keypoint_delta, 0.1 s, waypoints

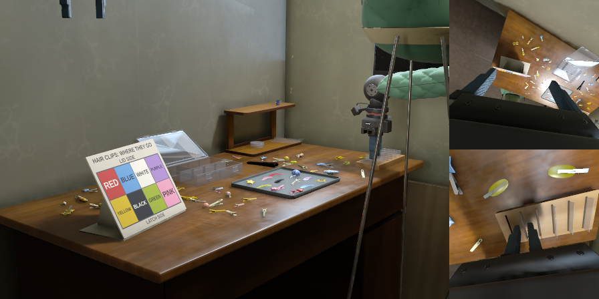R 471 415 1895, 0 100 0, 65 0 76, 16. L -327 -20 1470, 0 100 0, 46 0 89, 110. Base. Camera 450, 0 20 98, 100 0 0

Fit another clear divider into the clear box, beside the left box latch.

R500503500 L500500499501499501501499501 B500500500
